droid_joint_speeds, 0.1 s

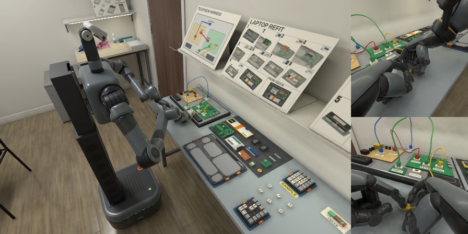R joints 7 50 -45 126 20 -51 75, 463 -79 1, -7 49 -87, 100 -1 -9, 6, tips 17 31 107, 25 62 109, 6 44 75, -13 40 67. L joints 42 58 -84 126 14 -35 90, 408 -27 12, -19 -44 -88, -91 41 -1, 0, tips 35 -77 94, 30 -110 120, 6 -40 65, -13 -38 59. Torso joints 631. Base. Camera -11 -1042 877, 33 71 -62, 89 -46 -6

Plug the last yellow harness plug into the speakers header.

[-0.01, 0.00, 0.00, 0.01, -0.01, 0.00, 0.00, 0.97, 0.000, 0.000, 0.000, 0.008, -0.020, 0.001, 0.000, 0.000, 0.000, 0.000, 0.000, 0.000, 0.00, 0.00, 0.00, 0.01, -0.01, -0.01, 0.00, 1.00, 0.000, 0.000, 0.000, 0.000, -0.010, 0.008, 0.000, 0.000, 0.000, 0.000, 0.000, 0.000, 0.000, 0.000, 0.000, 0.00]
